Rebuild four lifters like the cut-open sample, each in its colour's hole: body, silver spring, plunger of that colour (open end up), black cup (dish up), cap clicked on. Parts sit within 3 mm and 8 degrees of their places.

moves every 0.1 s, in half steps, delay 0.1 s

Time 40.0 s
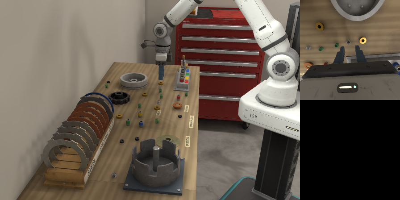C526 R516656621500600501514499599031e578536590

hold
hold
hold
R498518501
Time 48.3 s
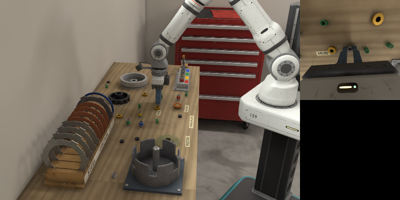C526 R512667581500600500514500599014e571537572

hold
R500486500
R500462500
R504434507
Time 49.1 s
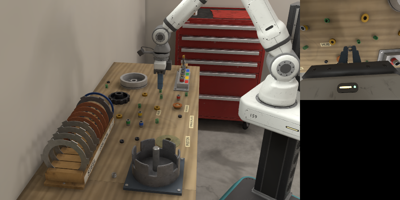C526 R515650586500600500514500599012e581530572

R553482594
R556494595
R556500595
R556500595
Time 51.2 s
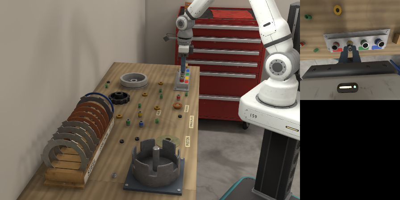C526 R544651637500600500514500599012e595528594

R500514500
hold
hold
hold
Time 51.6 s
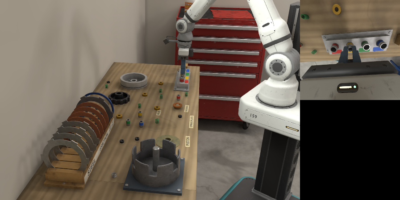C526 R544654637500600500514500599012e594529596

R500498500500500500518
hold
hold
hold
hold
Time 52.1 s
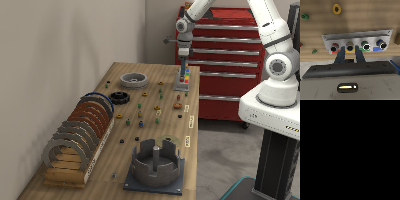C526 R544654637500600500514500599030e594529595

hold
R495490496
R486470488
R463462469
R437470444
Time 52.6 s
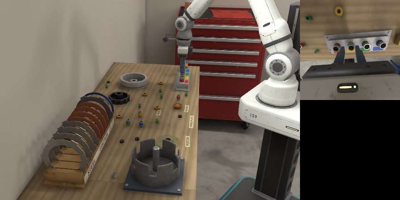C526 R542650636500600500515500599030e594528594

R416486429
R410496423
R410500423
R410500423
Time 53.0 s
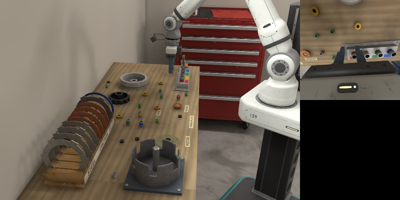C526 R526648622501600500514500599030e589528588

R409500421
R409500421
R410500423
R410500423
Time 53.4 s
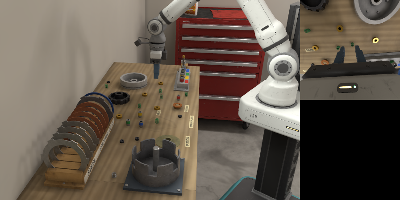C526 R508648606501600500515500599030e580532582

R410500423
R410500423
R410500423
R410500423
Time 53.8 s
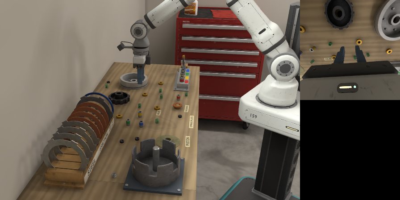C526 R493648592501600500515500599030e569539576

R410500423
R410500423
R411500425
R411502425
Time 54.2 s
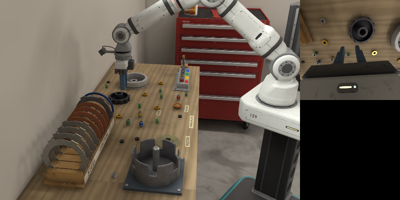C526 R473648575501600500515500599030e558549569

R412512426
R416530429
R431550443
R458562464
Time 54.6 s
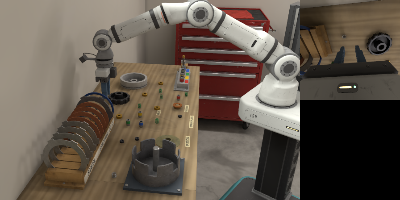C526 R456651560501600500515500599030e546565562

R482550485
R494526497
R497506499
hold
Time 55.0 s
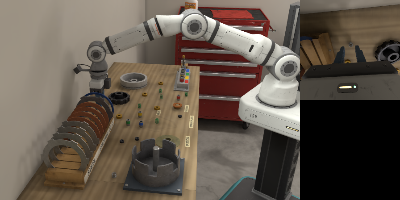C526 R452660557500600500515500599030e541575559

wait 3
R499518503
R500534504
R500540504
R499528503
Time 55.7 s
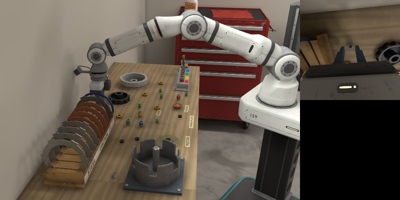C526 R452663557500600500515500599030e541577559

R501514502
hold
hold
hold
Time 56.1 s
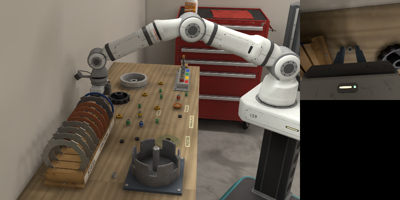C526 R452667558500600500515500599030e540578560

hold
R500498500500500500470
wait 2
R500500500
hold
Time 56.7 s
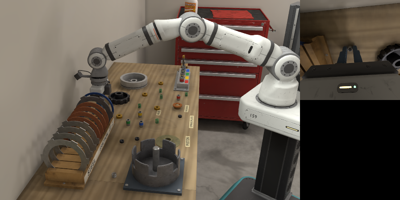C526 R452667557500600500515500599014e540578560

hold
R500496500
R500472500
R503442501
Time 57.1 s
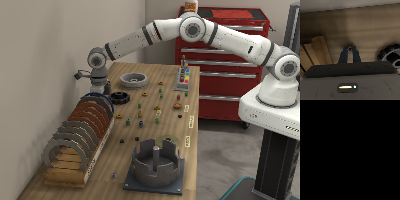C526 R452666557500600500515500599013e540578560

R515414514
R532408530
R555426554
R573454568
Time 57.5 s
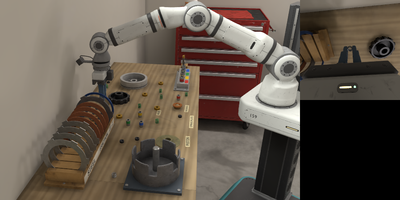C526 R456650561500600500515500599013e544569561

R583480578
R586492582
R587500584
R587500584
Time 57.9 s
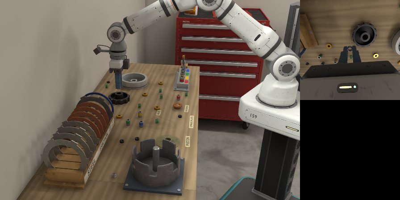C526 R472646577500600500515500599013e556552568

R587498584
R587498584
R587500584
R587500584
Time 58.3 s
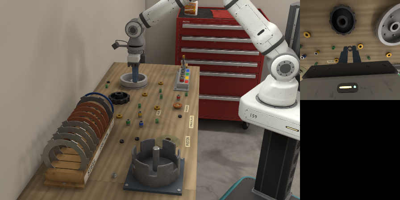C526 R489646594500600500514500599013e566541576

R586500582
R586498582
R587500584
R587500584
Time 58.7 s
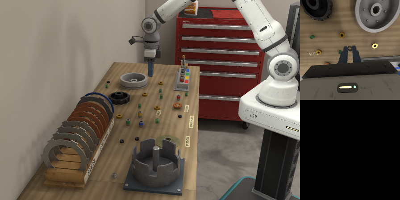C526 R506646610500600499514501599013e576535583

R587500584
R587500584
R585498585
R586500582502500499500
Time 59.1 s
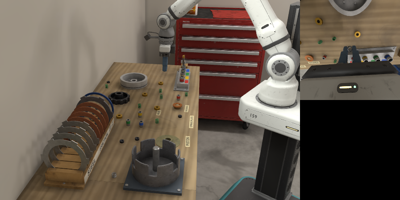C526 R521646625500600499514501599013e585531589

R586500582
R584500580
R574500570
R559500556
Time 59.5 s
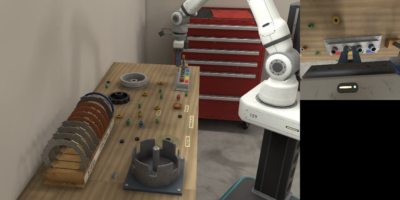C526 R538646642500600500514500599013e594529596

R533498532
hold
hold
hold
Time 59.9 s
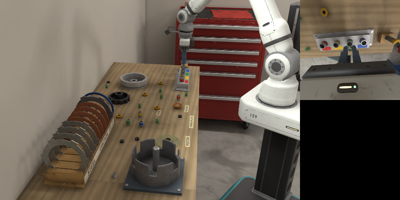C526 R546646649500600500514500599013e597529598

R500500500
R500502500
R500514500
R500526500
R500530500
